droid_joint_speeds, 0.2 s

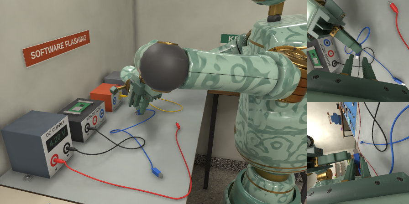R joints 72 8 -63 57 -83 96 -35, 499 80 110, -49 82 -31, 30 -18 -94, 14. L joints 114 39 -105 119 -123 79 -58, 494 112 137, 32 -16 -93, -82 45 -36, 25. Torso joints 267. Base. Camera 244 851 511, 24 -88 -42, -97 -26 0

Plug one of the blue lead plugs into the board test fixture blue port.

[0.10, 0.14, -0.09, 0.29, -0.24, -0.31, 0.54, 1.00, 0.30, 0.13, 0.09, 0.15, 0.27, 0.18, -0.13, 0.77, 0.010, 0.000, 0.000, 0.00]
